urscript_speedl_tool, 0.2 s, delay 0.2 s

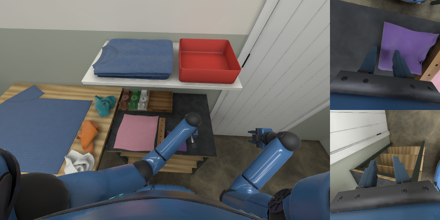R 480 684 307, 3 88 48, -4 48 -88, 38. L 121 757 322, -4 100 0, -100 -4 6, 39. Head 3 54. Camera 794, 0 81 58, 100 0 0

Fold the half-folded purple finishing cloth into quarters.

speedl(in_tool([0.000, 0.000, 0.000, 0.00, 0.00, 0.00]), a=5) # right
rq_move(151) # right
speedl(in_tool([0.001, -0.002, 0.027, 0.00, 0.00, 0.00]), a=5) # left
rq_move(158) # left
set_head([0.00, 0.00])
